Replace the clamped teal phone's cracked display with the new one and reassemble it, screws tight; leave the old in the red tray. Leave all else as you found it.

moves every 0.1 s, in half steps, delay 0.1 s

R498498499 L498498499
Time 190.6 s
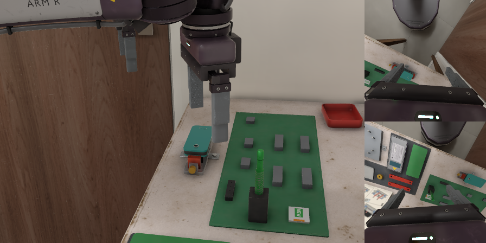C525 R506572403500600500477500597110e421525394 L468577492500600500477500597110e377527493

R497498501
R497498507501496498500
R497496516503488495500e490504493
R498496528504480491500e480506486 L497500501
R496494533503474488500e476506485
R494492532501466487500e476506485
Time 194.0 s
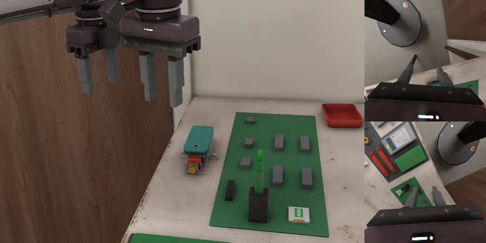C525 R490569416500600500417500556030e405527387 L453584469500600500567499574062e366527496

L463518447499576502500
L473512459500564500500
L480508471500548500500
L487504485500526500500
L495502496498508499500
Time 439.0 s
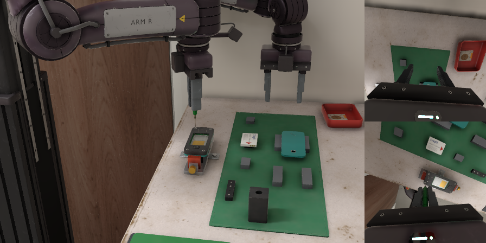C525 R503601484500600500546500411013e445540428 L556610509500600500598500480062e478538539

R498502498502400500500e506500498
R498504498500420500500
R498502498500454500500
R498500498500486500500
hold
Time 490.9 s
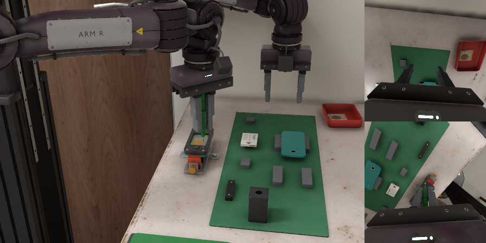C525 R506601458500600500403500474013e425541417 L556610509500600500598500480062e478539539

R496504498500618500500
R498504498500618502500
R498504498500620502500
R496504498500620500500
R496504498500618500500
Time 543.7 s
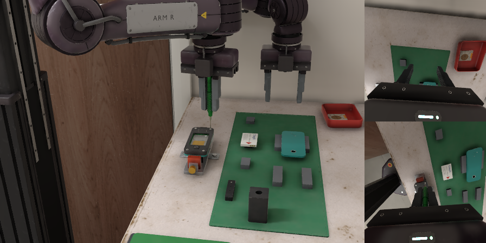C525 R511601482500600500593500463013e454539428 L556610509500600500598500480062e478539539

R498500498500550500500
R498502498500596500500
R496502498500616500500
R496502498500620500500
R496504498500620500500
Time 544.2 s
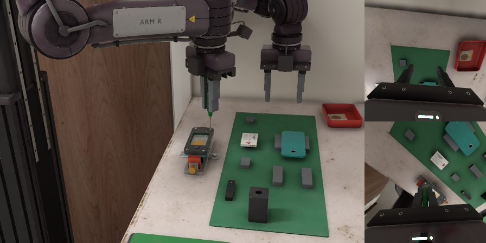C525 R511601482500600500537500407013e447540428 L556610509500600500598500480062e478539539

R496504498500620500500
R496504498500618500500
R496504498498620500500
R498504498498620500500
R498504498500620500500
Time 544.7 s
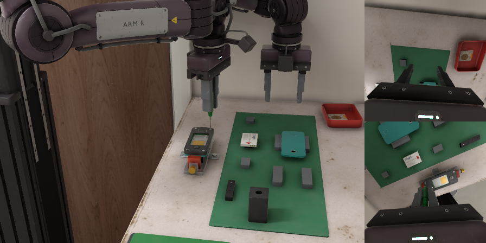C525 R511601482500600500433500426013e442541426 L556610509500600500598500480062e478538539

R496504498500620500500
R496504498500620500500
R496504498500620500500
R496504498500620500500
R498504498500620500500
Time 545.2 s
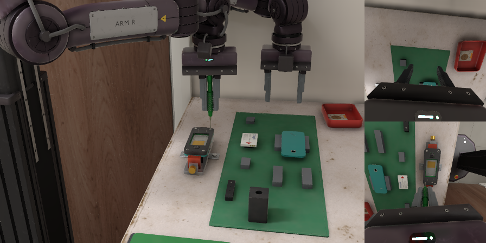C525 R511601482500600500404500529013e440541426 L556610509500600500598500480062e478538539

R498504498500620502500
R496504498500620500500e506498520
R496504498500620500500
R496504498500620500500
R496504498500620500500
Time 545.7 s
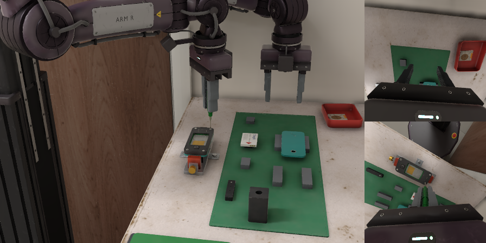C525 R511601482500600500485500599013e442541430 L556610509500600500598500480062e478538539

R496504498500620500500
R496504498502620500500e504496524
R496504498502620500500e500498516
R496504498500620500500e498498508
R496504498500620500500e498498506
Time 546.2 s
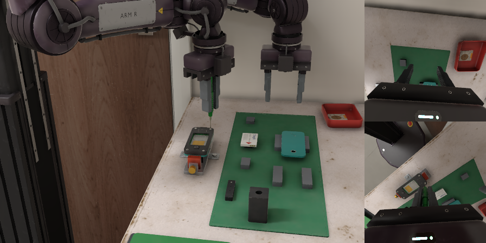C525 R511601482500600500583500556013e443540434 L556610509500600500598500480062e478538539

R496504498500620500500e496500504
R496504498500620500500e496500502
R496504498502620500500e496500504
R496504498502620500500e496500506
R496504498500620500500e500500504
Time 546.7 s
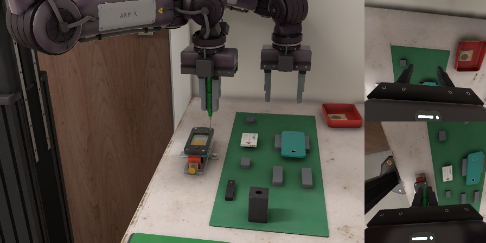C525 R511601482500600500586500449013e443540434 L556610509500600500598500480062e478538539

R496504498500620500500e500498504
R496504498500608500500e500498504
R498500498500552500500
R498496498500488500500
R498494498500434500500
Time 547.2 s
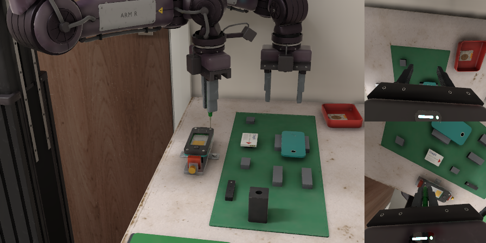C525 R511601482500600500541500409013e443540433 L556610509500600500598500480062e478538539

R498496500500398500500
R498498500502384500500
R498498498502384500500
R498498498500384500500
R498498500500382500500
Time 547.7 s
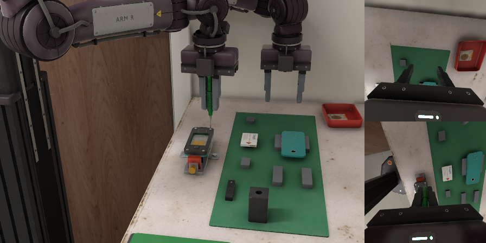C525 R511601482500600500600500491013e441541428 L556610509500600500598500480062e478538539

R498498500502384500500
R498498500502384500500
R498498498500382500500
R498500498500382500500
R498500498500382500500
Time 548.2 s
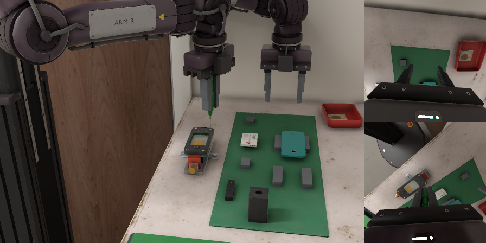C525 R511601482500600500551500586013e440541426 L556610509500600500598500480062e478538539

R498500500500384500500
R498498500500384500500
R498498500502382500500
R498498498502382500500
R498498498500384500500
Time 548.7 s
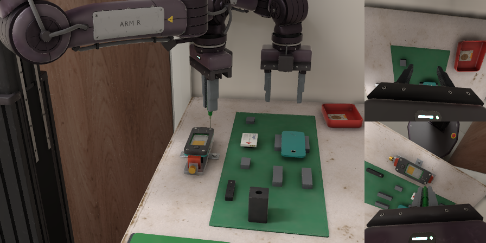C525 R511601482500600501444499583013e441541427 L556610509500600500598500480062e478538539

R498498500500384500500e530496510
R498500500500382500500
R498498498500382500500
R496498498500384500500
R496498500500384500500e530496506
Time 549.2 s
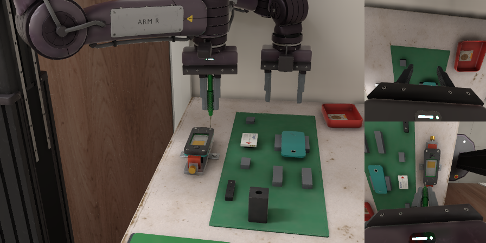C525 R511601482500600500401500486013e449540428 L556610509500600500598500480062e478538539

R496500498500382500500e520496504
R498498498500382500500e508498502
R498498498500382500500e504500500
R498498498500384500500e502500500
R498498498500382500500e502500498
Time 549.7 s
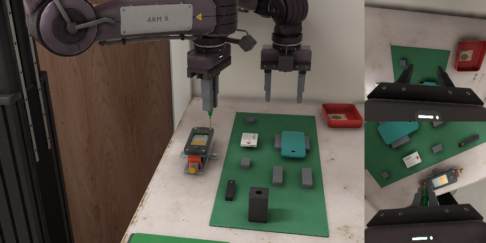C525 R511601482500600500470499405013e451539429 L556610509500600500598500480062e478538539

R498498500502382500500e502500498
R498500500502382498500e502502496
R498500498500382498500e504500498
R498498496500384500500e504500500
R498500498500400500500e510496498
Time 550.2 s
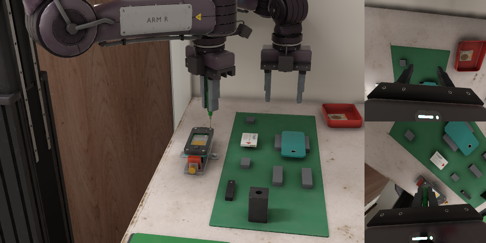C525 R511601482500600500573500431013e451539429 L556610509500600500598500480062e478538539

R498504500500420500500
R498504498500454500500e514498496
hold
hold
R496500498500500500500
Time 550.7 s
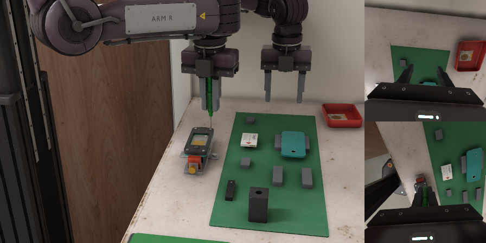C525 R511601482500600500593500463013e453539428 L556610509500600500598500480062e478539539

hold
hold
R498496498
R498492498
R498496498e492500502
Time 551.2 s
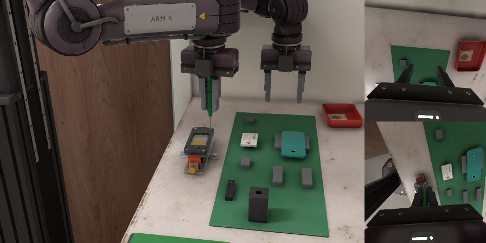C525 R511601482500600500593500463013e452539429 L556610509500600500598500480062e478539539

R496504500e496500494
R496504498e502500492
Re504500496
hold
hold
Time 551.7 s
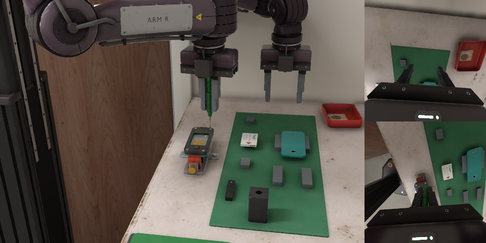C525 R511601482500600500593500463013e451539428 L556610509500600500598500480062e478538539

R498496500
R498492500
R500496498
R498504498
R498506498
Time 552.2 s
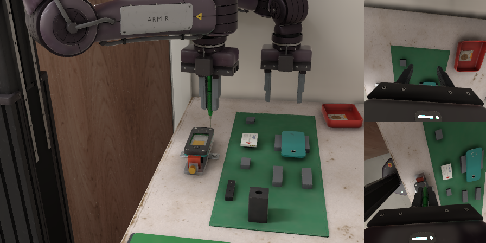C525 R511601482500600500593500463013e451539428 L556610509500600500598500480062e478538539

hold
hold
R498500498500550500500
R496502498500600500500
R496502498500616500500
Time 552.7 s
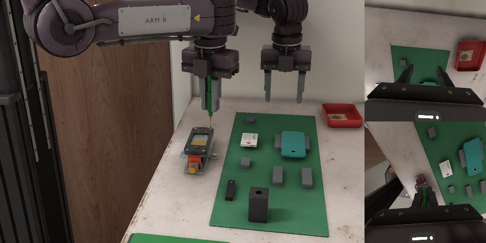C525 R511601482500600500573500432013e448540428 L556610509500600500598500480062e478538539

R496502498500618500500
R496504498500620500500
R496504498498620500500
R496504498500620500500
R496504498500618500500
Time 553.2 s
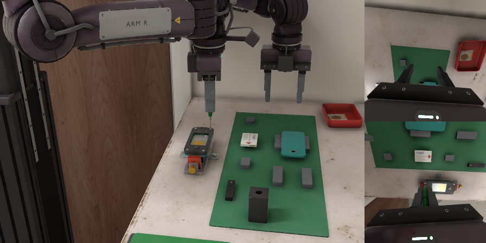C525 R511601482500600500471500404013e442541426 L556610509500600500598500480062e478538539

R498504498500618500500
R498504498500618500500
R498504498500620500500
R498504498500620500500
R498504498500620500500
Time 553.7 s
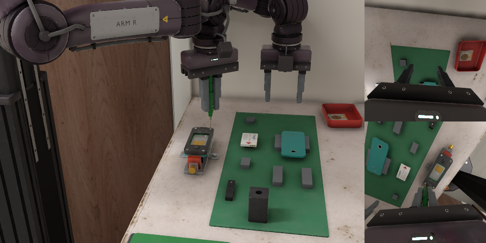C525 R511601482500600500401500485013e440541426 L556610509500600500598500480062e478538539

R496504498500620500500
R496504498500618500500
R498504498500618500500
R498504498500620502500e508498522
R496504498500620500500
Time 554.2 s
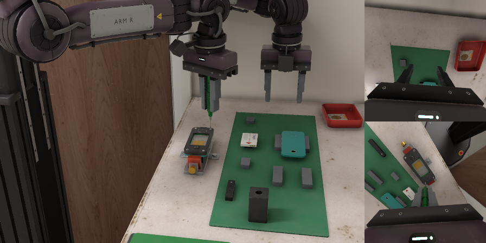C525 R511601482500600500444500583013e441541428 L556610509500600500598500480062e478538539

R496504498500620500500
R496504498500620500500
R496506498500618500500
R496506496500618500500e502496526
R496508496502620500500e496500514
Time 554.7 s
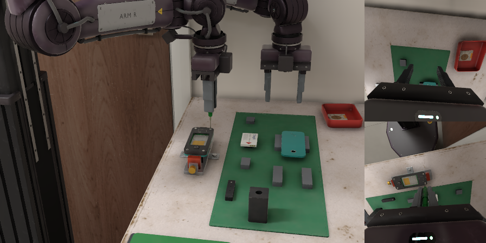C525 R511601482500600500550500587013e443540433 L556610509500600500598500480062e478538539

R496508496502620500500e494500506
R496508496500620500500e494500504
R496508496500620502500e496498506
R494508498500620500500e498500504
R494508498500620500500e498500506
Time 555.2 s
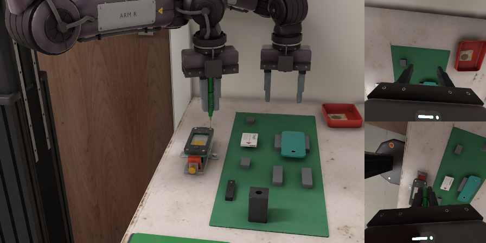C525 R511601482501600500600499491013e443540434 L556610509500600500598500480062e478538539

R496508498500618502500e496500506
R496508498500620502500e494498504
R494508498500620500500e494500506
R494508498500608500500e496500504
R496502498500552500500e500500496
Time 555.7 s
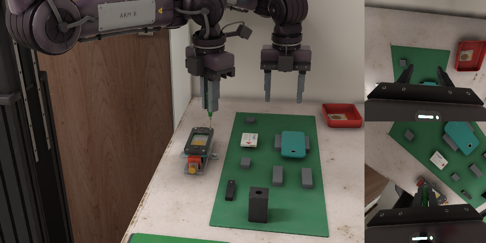C525 R511601482500600500539500408013e443540433 L556610509500600500598500480062e478538539

R498496498500486500500
R498494498500432500500
R498496500500398500500
R498498498500384500500
R498498498500382500500
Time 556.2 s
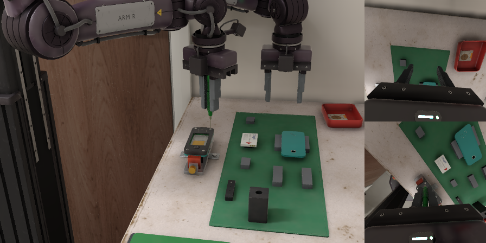C525 R511601482500600499586500449013e442541429 L556610509500600500598500480062e478539539

R498498498502384500500
R498498500502384500500
R498498500500382500500
R500498498500382500500
R500500498500384500500
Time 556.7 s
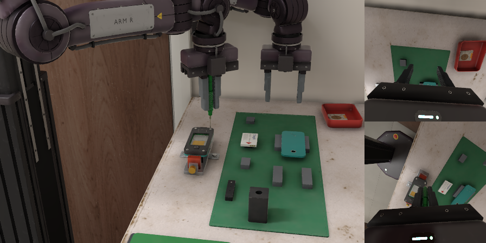C525 R511601482500600500583500556013e440541426 L556610509500600500598500480062e478539539

R498500500500384500500
R496500500500384500500
R498498498500384500500
R498498498500382500500
R498498500500382502500
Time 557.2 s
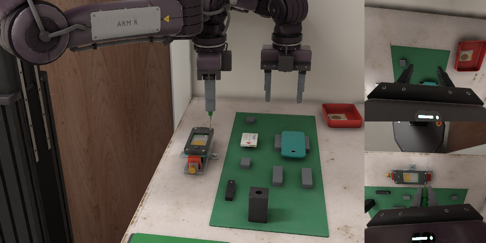C525 R511601482500600500486500599013e441541426 L556610509500600500598500480062e478538539

R498500500500384502500e522496512
R498500500502386500500
R496502500502400500500
R496502498500422500500
R498502498500456500500
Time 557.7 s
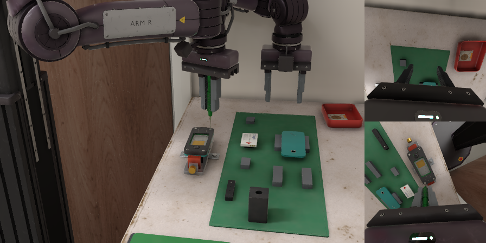C525 R511601482500600500410500544013e445540427 L556610509500600500598500480062e478538539

R498500498500484500500
hold
hold
R498500498500552500500
R498502498500602500500
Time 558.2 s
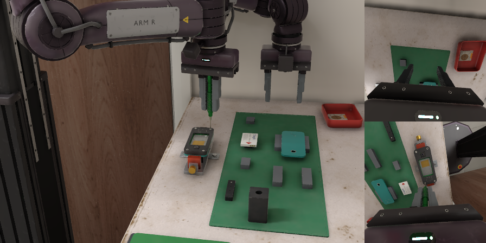C525 R511601482500600500414499551013e445540428 L556610509500600500598500480062e478538539

R496502498500618500500
R496502498500618500500
R496504498500618500500
R496504498500618500500
R496506498500620500500
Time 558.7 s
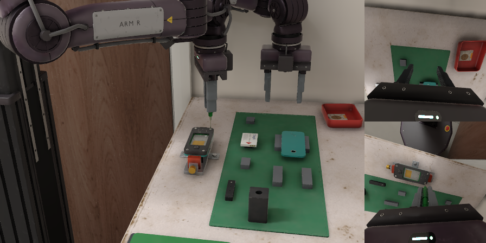C525 R511601482500600500508500600013e440541426 L556610509500600500598500480062e478538539

R496506496500620502500
R496508496500620502500
R494508498500618500500
R494508498500618500500
R494508496500620500500
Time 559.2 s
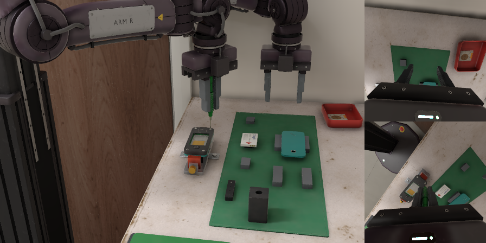C525 R511601482500600500593500536013e440541427 L556610509500600500598500480062e478538539

R496508498500620502500
R496508498500618502500e504500514
R496508498500618500500
R494508498500620500500
R496508498500620500500
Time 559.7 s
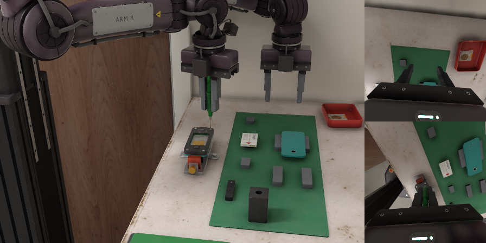C525 R511601482500600500572500431013e442541430 L556610509500600500598500480062e478538539

R496508498500610502500
R496508498500570500500
hold
R496508496500504500500
hold
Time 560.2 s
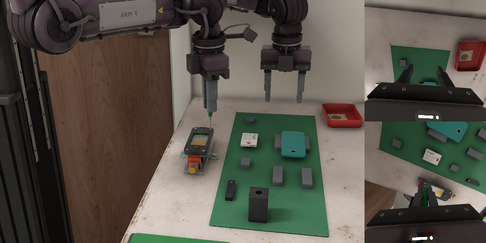C525 R511601482500600500527500404013e443540434 L556610509500600500598500480062e478538539

hold
R496504498
R496498496500496502500
R498490486500472500500
R502482474500444500500
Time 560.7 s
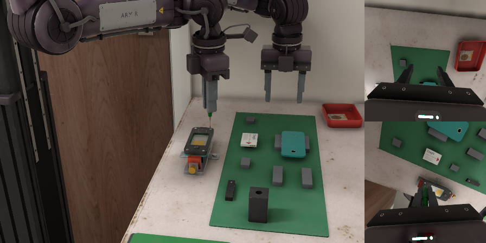C525 R511601481500600500536500407013e444540432 L556610509500600500598500480062e478539539

R506484456500418500500
R510494438500402500500
R512500426502396500500
R512500420502392500500
R512498418500392498500
